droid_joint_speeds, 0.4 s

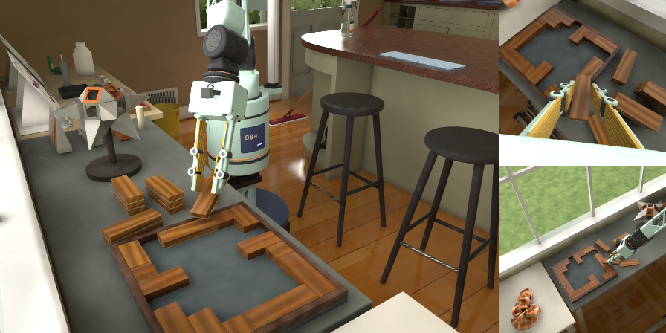R joints 33 35 109 129 -10 74, 755 -517 110, 34 -38 -86, -84 -54 -9, 43. Torso joints 17. Base. Camera 1561 -887 581, -77 47 -44, 53 85 -2

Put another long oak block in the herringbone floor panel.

[-0.26, 0.19, -0.32, -0.37, -0.71, 0.89, 0.80, 0.000, 0.000, 0.000, 0.000]
